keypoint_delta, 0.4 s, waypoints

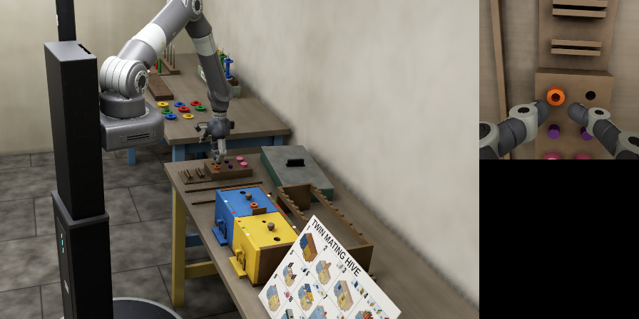R -30 987 2036, 0 100 0, -35 0 94, 18, tips 0 -22 176, 30 125 157, 0 20 178, -30 125 157. Base. Camera 1083, 3 44 90, 100 -6 0

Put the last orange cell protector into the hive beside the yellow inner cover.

R500522498501501497498501505t500500500i500500500m500500500r500500500 B500500500
